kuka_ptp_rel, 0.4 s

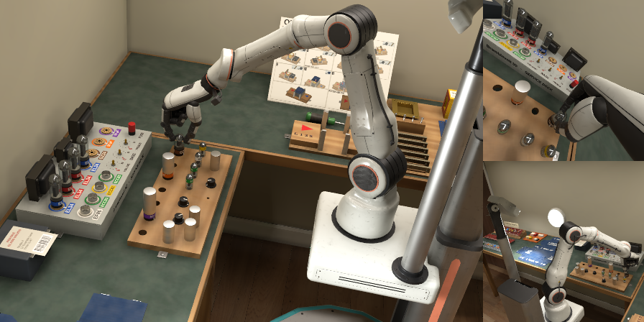R joints 29 19 110 40 28 -76, 630 -213 80, 1 0 -100, 100 2 1, 10, tips 21 43 176, 22 88 178, 9 62 101, -14 57 90, -30 56 81. Torso joints 515. Base. Camera 232 1339 1152, 10 -81 -58, -98 -19 9

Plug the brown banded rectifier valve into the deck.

PTP_REL {A1 -0.01, A2 -1.19, A3 -0.59, A4 -3.10, A5 1.43, A6 2.64}
GRIP(0.0)
SET_thumb({thumb_x 0.4, thumb_y 3.0, thumb_z -1.9})
SET_index({index_x 0.4, index_y -4.1, index_z -2.1})
SET_middle({middle_x 0.2, middle_y 0.6, middle_z -5.4})
SET_ring({ring_x 0.2, ring_y 0.7, ring_z -6.4})
SET_little({little_x 0.0, little_y 1.7, little_z -4.3})
